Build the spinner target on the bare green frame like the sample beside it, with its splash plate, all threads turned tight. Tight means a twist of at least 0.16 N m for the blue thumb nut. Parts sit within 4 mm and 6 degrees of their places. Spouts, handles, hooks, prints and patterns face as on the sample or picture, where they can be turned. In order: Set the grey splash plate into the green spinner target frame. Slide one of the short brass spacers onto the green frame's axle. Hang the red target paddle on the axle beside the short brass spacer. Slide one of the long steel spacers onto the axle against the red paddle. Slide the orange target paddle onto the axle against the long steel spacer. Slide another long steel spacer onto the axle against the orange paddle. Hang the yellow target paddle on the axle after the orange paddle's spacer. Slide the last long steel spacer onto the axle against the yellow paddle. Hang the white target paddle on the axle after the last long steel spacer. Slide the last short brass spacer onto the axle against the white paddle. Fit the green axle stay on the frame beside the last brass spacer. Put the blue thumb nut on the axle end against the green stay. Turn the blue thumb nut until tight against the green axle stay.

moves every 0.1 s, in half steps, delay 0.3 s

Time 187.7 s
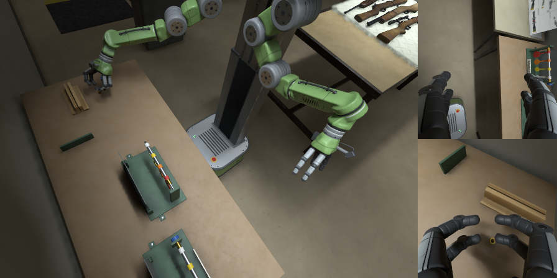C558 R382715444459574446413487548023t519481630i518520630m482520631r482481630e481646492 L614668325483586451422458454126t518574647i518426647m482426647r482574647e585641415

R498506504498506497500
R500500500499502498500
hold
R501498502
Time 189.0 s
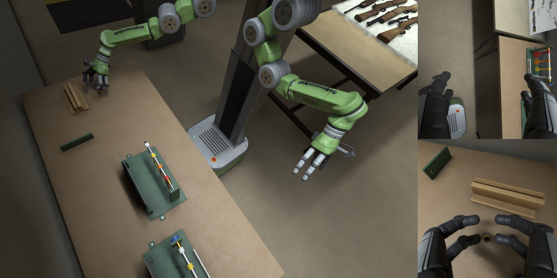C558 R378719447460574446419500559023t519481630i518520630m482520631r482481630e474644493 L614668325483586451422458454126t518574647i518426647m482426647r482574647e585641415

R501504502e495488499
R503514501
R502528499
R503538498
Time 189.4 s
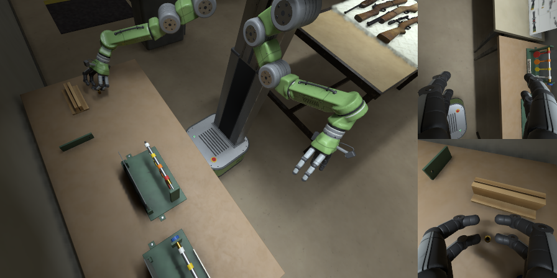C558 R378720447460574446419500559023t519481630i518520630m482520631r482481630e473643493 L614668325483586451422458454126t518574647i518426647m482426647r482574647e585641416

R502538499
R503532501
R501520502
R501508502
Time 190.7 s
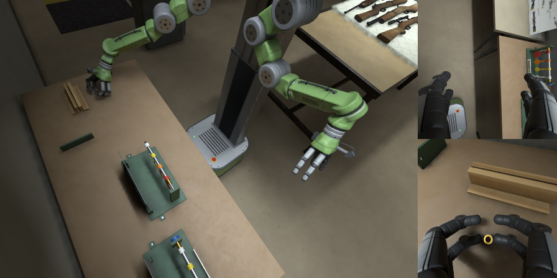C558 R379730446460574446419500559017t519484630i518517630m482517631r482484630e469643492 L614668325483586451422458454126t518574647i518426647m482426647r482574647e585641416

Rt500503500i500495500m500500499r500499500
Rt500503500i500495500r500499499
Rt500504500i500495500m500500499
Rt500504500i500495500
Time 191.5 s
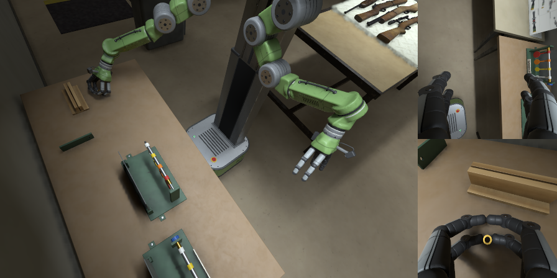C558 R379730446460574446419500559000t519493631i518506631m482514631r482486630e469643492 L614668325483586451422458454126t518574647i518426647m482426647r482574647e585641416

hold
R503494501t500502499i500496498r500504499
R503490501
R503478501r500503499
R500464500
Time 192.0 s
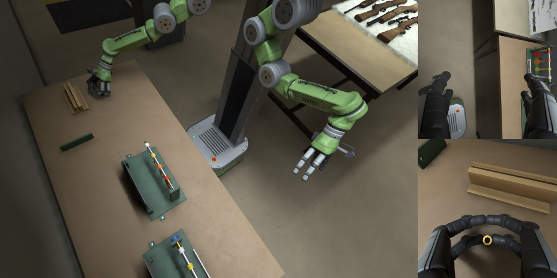C558 R379730446460574446419500559000t519492630i518505630m482513630r482486630e469643492 L614668325483586451422458454126t518574647i518426647m482426647r482574647e585641416

R501454502
R501450502
R503458501
R502470499
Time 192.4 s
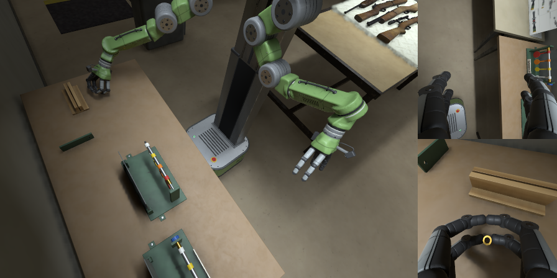C558 R379725446460574446419500559000t519492631i518505631m482513630r482487630e472643492 L614668325483586451422458454126t518574647i518426647m482426647r482574647e585641416

hold
R501494502
hold
R501498502
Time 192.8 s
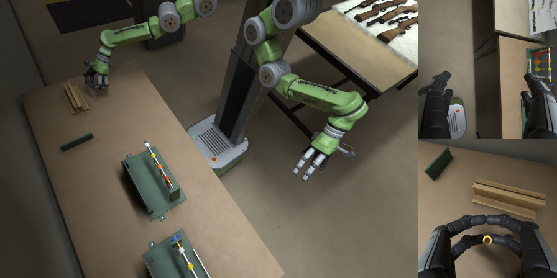C558 R379717446460574446419500559000t519492631i518505631m482513630r482487630e474642493 L614668325483586451422458454126t518574647i518426647m482426647r482574647e585641416

hold
R503498501500502500500t500501499i500498498
R507494496496504498500
R512488488490506495500
R527480475481510488500
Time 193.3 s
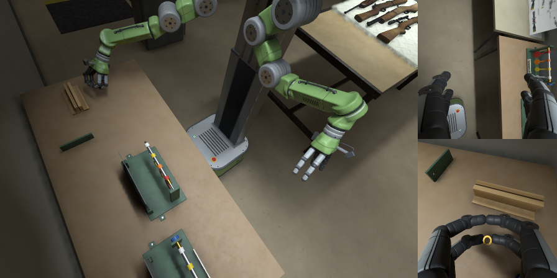C558 R379717446460574446419500559000t519492631i518505631m482513630r482487630e474642493 L614668325483586451422458454126t518574647i518426647m482426647r482574647e585641416

R541476459473514482500
R558474442466518474500
R569474428462518472500
R575478420461518470500
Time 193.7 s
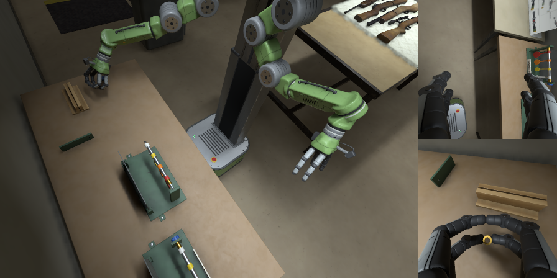C558 R382714442462572442423510563000t519492630i518505630m482513630r482487630e478642492 L614668325483586451422458454126t518574647i518426647m482426647r482574647e585641416

R577482419463518469500
R577484419463516469500
R577486419464514468500
R577488419466512467500
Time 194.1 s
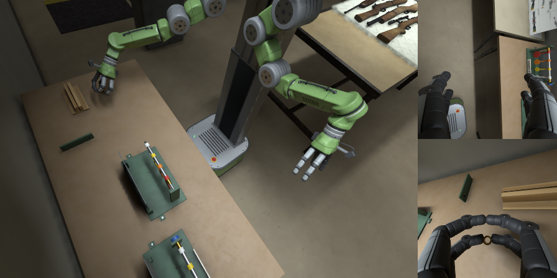C558 R396709427466562429437541566000t519492630i518505630m482513630r482487630e488644491 L614668325483586451422458454126t518574647i518426647m482426647r482574647e585641416

R576488417466510467500
R577490419468508466500
R577492419468508466500
R577492419469508465500
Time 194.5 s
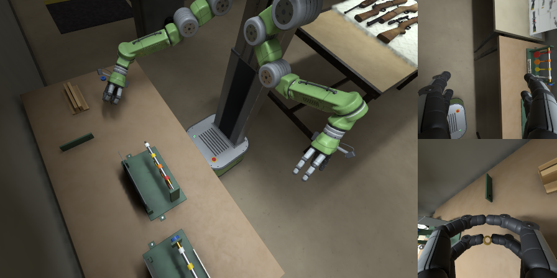C558 R412706409471551419457569558000t519492630i518505630m482513630r482487630e495645489 L614668325483586451422458454126t518574647i518426647m482426647r482574647e585641416

R578490416468506463500
R578490416470504462500
R576492417470502462500
R574494421473502463500
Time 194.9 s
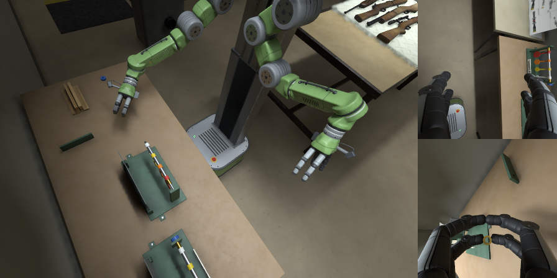C558 R427705392477539411480588543000t519492630i518505630m482513630r482487630e499647487 L614668325483586451422458454126t518574647i518426647m482426647r482574647e585641416

R567494425474500464500
R556496438480500470500
R542496454484498477500
R526498473489498486500
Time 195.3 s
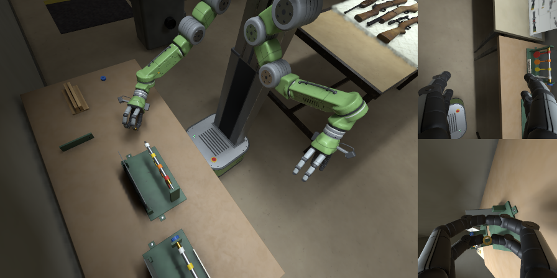C558 R443703374484525405506597525000t519492630i518505630m482513630r482487630e500651481 L614668325483586451422458454126t518574647i518426647m482426647r482574647e585641416

R512496488493500492500
R505498497498500497500
hold
hold
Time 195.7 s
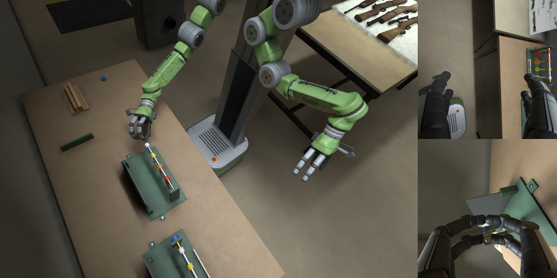C558 R450703365487517402520597515000t519492630i518505630m482513630r482487630e500652478 L614668325483586451422458454126t518574647i518426647m482426647r482574647e585641416

R501498502
hold
hold
hold
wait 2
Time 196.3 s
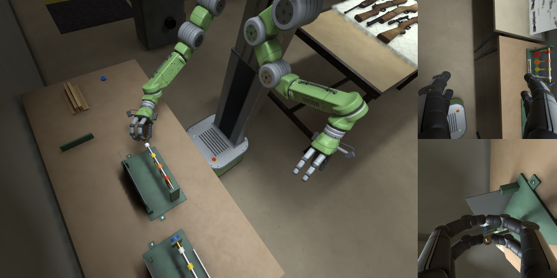C558 R451702364488517402521597514000t519492630i518505630m482513630r482487630e500652477 L614668325483586451422458454126t518574647i518426647m482426647r482574647e585641416

R499498505
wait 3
R501500502499500498500
hold
R500500500499498498500
hold
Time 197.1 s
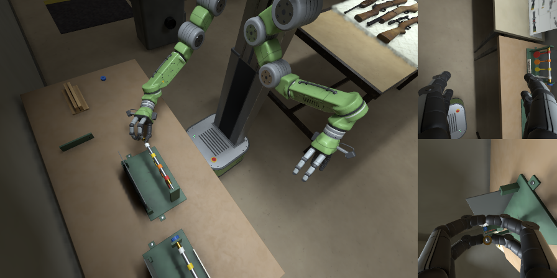C558 R450702365487517402521597514000t519492630i518505630m482513630r482487630e500652478 L614668325483586451422458454126t518574647i518426647m482426647r482574647e585641416

R500498500499498498500
R503500498
R504500495499500498500
R506500494
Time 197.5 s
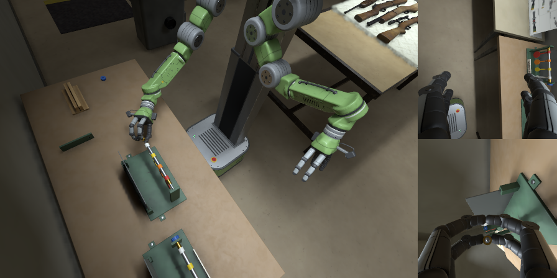C558 R450702364489517402522597514000t519492630i518505630m482513630r482487630e499652477 L614668325483586451422458454126t518574647i518426647m482426647r482574647e585641416

R506498494t500502499i500497499
R506498494
R505498497t500501499
R503498498
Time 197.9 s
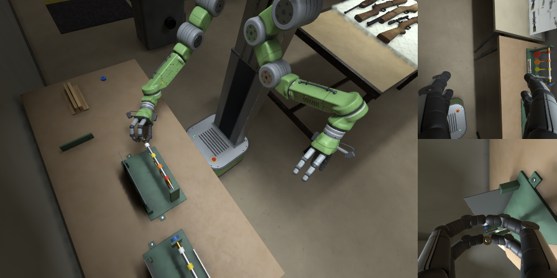C558 R451703363489517402523596514000t519492630i518505630m482513630r482487630e499652476 L614668325483586451422458454126t518574647i518426647m482426647r482574647e585641416

hold
hold
hold
hold
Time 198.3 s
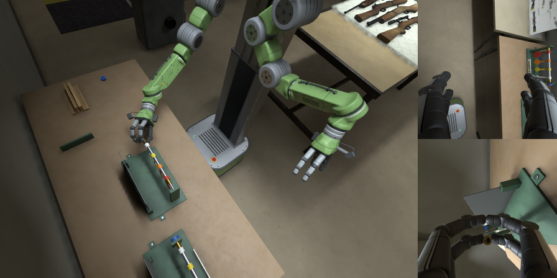C558 R452703362489517402523596514000t519491630i518504630m482513630r482487630e499652475 L614668325483586451422458454126t518574647i518426647m482426647r482574647e585641416

R503498501
R503498498
R508498490
R512498486
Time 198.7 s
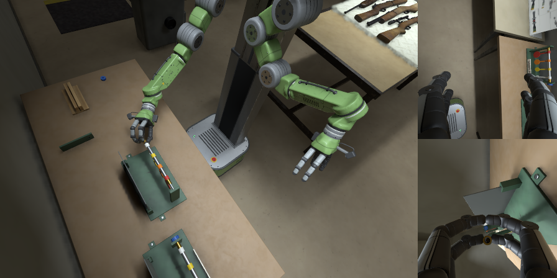C558 R452703362489517402523596514000t519491630i518504630m482513630r482487630e499652475 L614668325483586451422458454126t518574647i518426647m482426647r482574647e585641416

R515498482
R514498480
R515498482
R511498487i500498498
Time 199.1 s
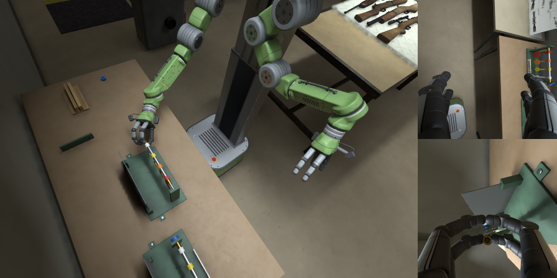C558 R454703358489517402523596514000t519491630i518504630m482513630r482487630e499652474 L614668325483586451422458454126t518574647i518426647m482426647r482574647e585641416

R506496491t500498500i500503500m500500499r500500499
R505498497t500491501i500512500m500505500r500495500
Rt500487501i500517501m500508501r500492501
Rm500508501r500492501
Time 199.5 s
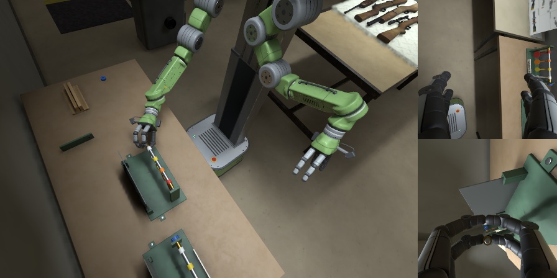C558 R456703355489517402523596514000t519491630i518504630m482513630r482487630e499652472 L614668325483586451422458454126t518574647i518426647m482426647r482574647e585641416

Rm500506501
hold
Rm500501500
hold
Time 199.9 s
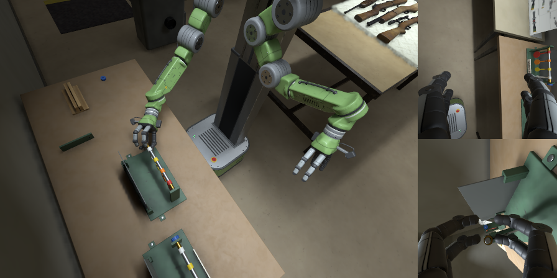C558 R457702355489517402523596514025t519479631i518520631m482520630r482479630e499652471 L614668325483586451422458454126t518574647i518426647m482426647r482574647e585641416

hold
hold
hold
R499498505
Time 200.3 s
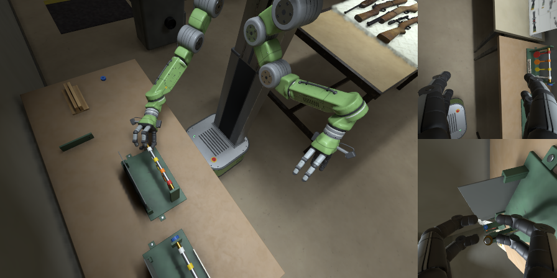C558 R457703355489517402523596514028t519478631i518522631m482522631r482478631e499652471 L614668325483586451422458454126t518574647i518426647m482426647r482574647e585641416

R496498509
R489500521
R482498532499498503500
R475494541502498508500
R475492543506498517500t500504499i500497499m500497500r500503500
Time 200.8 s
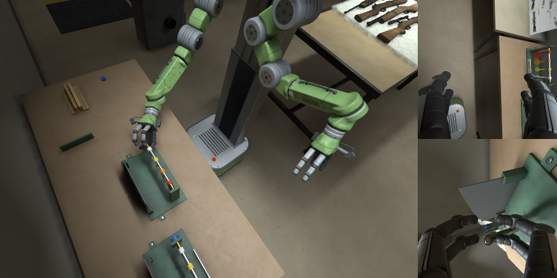C558 R456703356489517402523596514028t519478631i518522631m482522631r482478631e500652472 L614668325483586451422458454126t518574647i518426647m482426647r482574647e585641416

R480490540511496530500t500502499m500498499r500502499
R487488533517492539500t500504498i500493497m500494498r500506498
R489486525519490547500t500499500i500499500m500499500r500501500
R491488520521490550500t500502499i500496498m500495498r500505498
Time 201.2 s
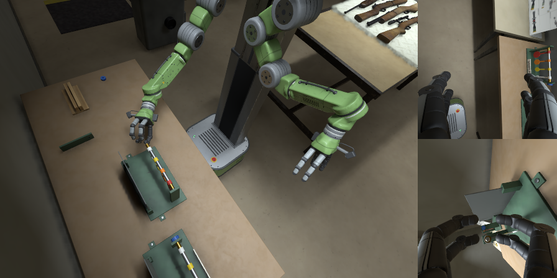C558 R451702364489520403511598519024t519480630i518520630m482521630r482479630e500652478 L614668325483586451422458454126t518574647i518426647m482426647r482574647e585641416

R489490516522488552500t500500501i500501501m500500501r500500501e506482510
R490492515524486551500t500501500i500497500m500497500r500503500e503478505
R489492516523484549500t500504499i500493498m500493498r500507498
R490494515523484549500t500500501i500501501m500501501r500499501
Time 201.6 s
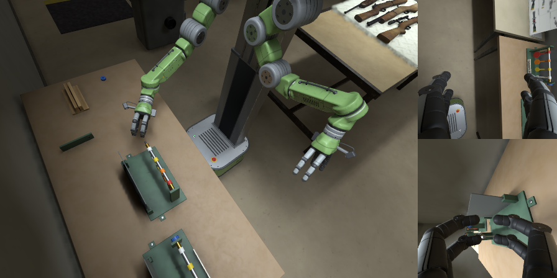C558 R449700368488529405480593531019t519481630i518517629m482517629r482483629e502650481 L614668325483586451422458454126t518574647i518426647m482426647r482574647e585641416

R490494515520484544500
R493494511518484538500i500505502
R494498509514488527500
R496496505508494516500
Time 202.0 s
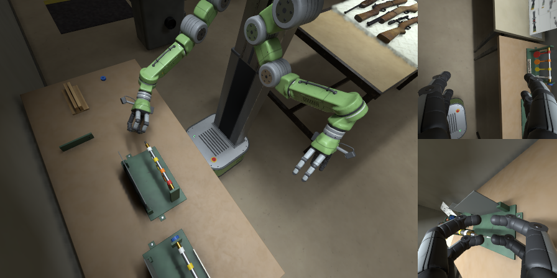C558 R446699371486540410443571541017t519482631i518515630m482516630r482484630e503646482 L614668325483586451422458454126t518574647i518426647m482426647r482574647e585640416

R498498504504498507500
hold
R501498502500500500500
hold
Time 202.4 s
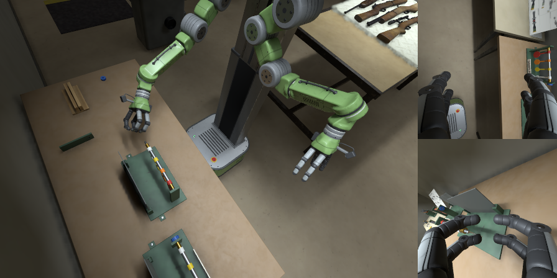C558 R445699372485545412432560542020t519482631i518518630m482518631r482482631e503645482 L614668325483586451422458454126t518574647i518426647m482426647r482574647e585640416

hold
B506497500
B517493500
B530488500
B540484500
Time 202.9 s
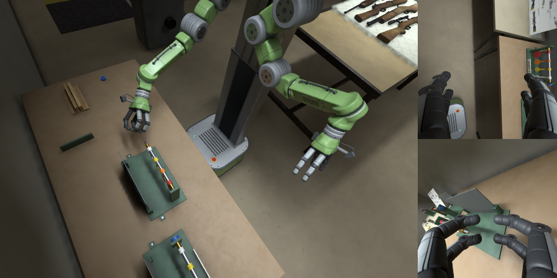C558 R445699372485545412432560542020t519482631i518518630m482518631r482482631e503645482 L614668325483586451422458454126t518574647i518426647m482426647r482574647e585640416

B548480500
B553477500
B555477499
R502498503 B553478499
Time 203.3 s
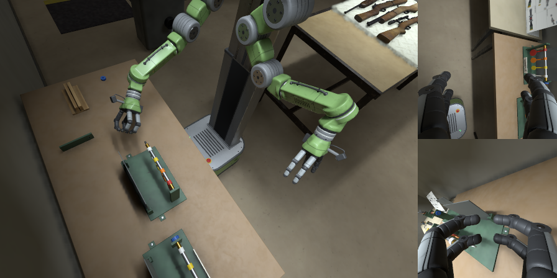C558 R430699368485545412432559542020t519482631i518518630m482518631r482482631e486645477 L599668321483586451422458454126t518574647i518426647m482426647r482574647e569640411

B547481500
B539484500
B528488500
B517493500
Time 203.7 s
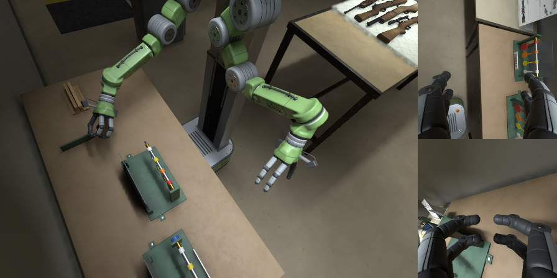C558 R408699362485545412432560542020t519482631i518518630m482518631r482482631e469645473 L577668314483586451421459454126t518574647i518426647m482426647r482574647e551640406

hold
hold
hold
hold
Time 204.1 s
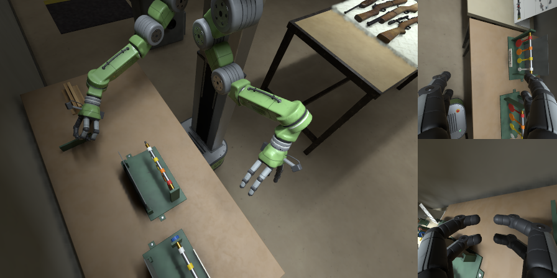C558 R397699359485545412432560542020t519482631i518518630m482518631r482482631e456645469 L566668311483586451421459454126t518574647i518426647m482426647r482574647e538640402

hold
hold
hold
hold
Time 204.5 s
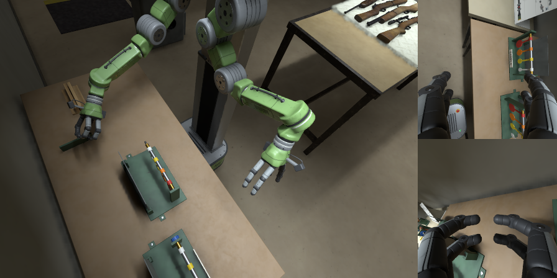C558 R399699359485545412432559542020t519482631i518518630m482518631r482482631e456645469 L568668312483586451422458454126t518574647i518426647m482426647r482574647e538640402

hold
hold
R502494503503498505500
R499494505506494510500
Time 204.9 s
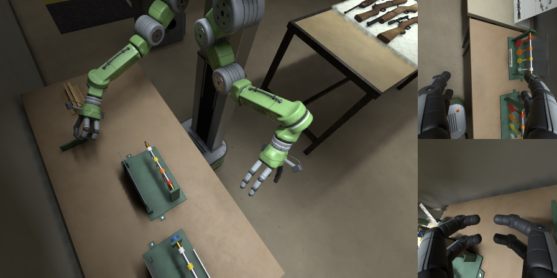C558 R398699359485545412432560542020t519482631i518518630m482518631r482482631e456645469 L567668311483586451421458454126t518574647i518426647m482426647r482574647e538640402

R496494509511488522500
R496496512516484530500
R494496513521478539500
R492496514523474542500
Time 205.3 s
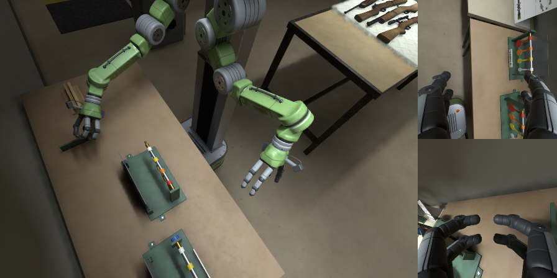C558 R398698360485547413428555542020t519482631i518518630m482518631r482482631e456644469 L567668311483586451422458454126t518574647i518426647m482426647r482574647e538640402

R489494513524472544500
R489498513525472546500
R487498513525470546500
R486498511526468543500
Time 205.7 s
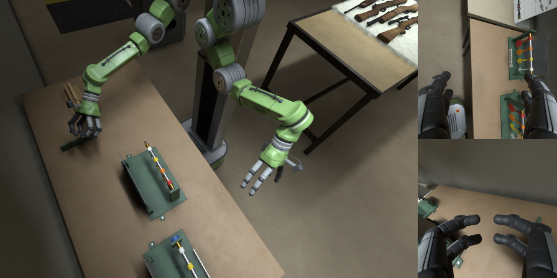C558 R397698362484556419408522533020t519482631i518518630m482518631r482482631e456643469 L567668311483586451422458454126t518574647i518426647m482426647r482574647e538640402

R486498511527466540500
R487500510525466538500
R488502512525466538500
R487502510525464538500
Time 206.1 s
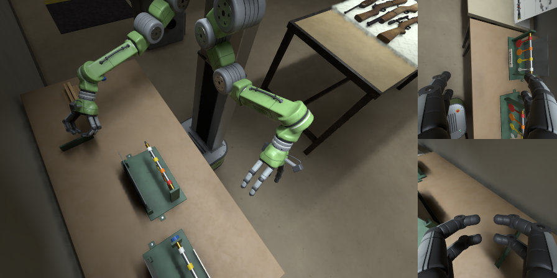C558 R394698364483566426401488512020t519482631i518518630m482518631r482482631e454641467 L567668311483586451422458454126t518574647i518426647m482426647r482574647e538640402

R488502512526462536500
R486502511526462536500
R486504511527460533500
R487504510527458533500
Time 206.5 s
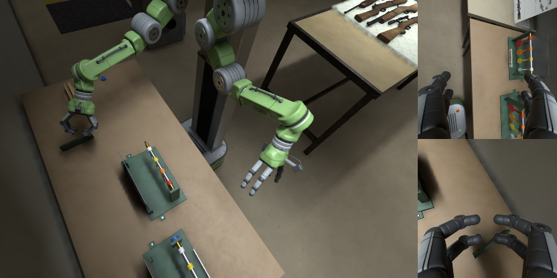C558 R391699366482574435409463483020t519482631i518518630m482518631r482482631e452641465 L567668311483586451422458454126t518574647i518426647m482426647r482574647e538640402

R487504510526458531500
R487506510528458530500
R486504508526458528500
R486506508528456527500
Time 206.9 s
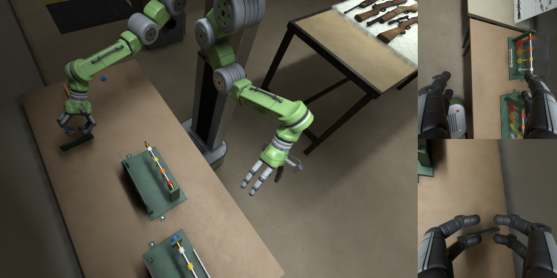C558 R388701369482581444429450450020t519482631i518518630m482518631r482482631e450639461 L567668311483586451422458454126t518574647i518426647m482426647r482574647e538640402

R487508510527454526500
R487508510526454524500
R487512510527454521500
R486512508527454521500
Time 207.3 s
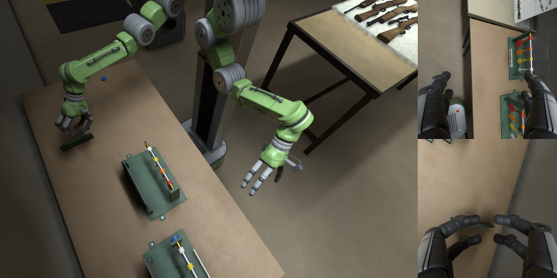C558 R385702370481587454455450426020t519482631i518518630m482518631r482482631e447638458 L567668311483586451422458454126t518574647i518426647m482426647r482574647e538640402

R488512507527452518500
R489514509526452517500
R488516507526450517500
R489520509525450515500
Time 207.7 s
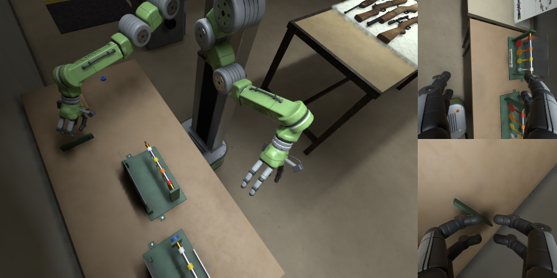C558 R382705372481592466495464407020t519482631i518518630m482518631r482482631e443636452 L567668311483586451422458454126t518574647i518426647m482426647r482574647e538640402

R491522505524452513500
R491524505523456512500
R494524506521462508500
R496522505518468506500
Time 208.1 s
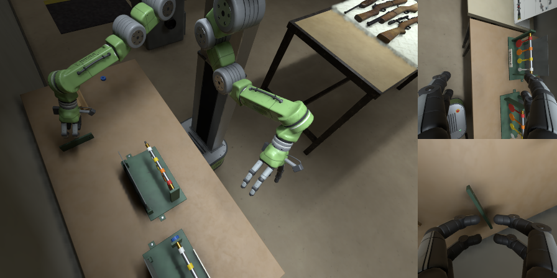C558 R380710373482596477531483407020t519482631i518518630m482518631r482482631e439634447 L567668311483586451422458454126t518574647i518426647m482426647r482574647e538640402

R498520504512474504500
R498516504509482504500
R499510503505490501500
R499504503503494501500
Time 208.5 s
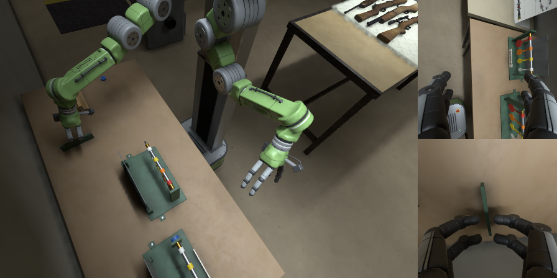C558 R379714374482597484552496415020t519482631i518518630m482518631r482482631e437632443 L567668311483586451422458454126t518574647i518426647m482426647r482574647e538640402

R500502504
R499500503 L499498503
hold
hold
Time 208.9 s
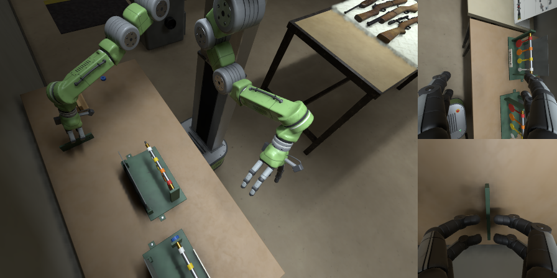C558 R379717374482597487558500419020t519482631i518518630m482518631r482482631e435632440 L567668311483586451422458454126t518574647i518426647m482426647r482574647e538640402

hold
hold
hold
R501502502
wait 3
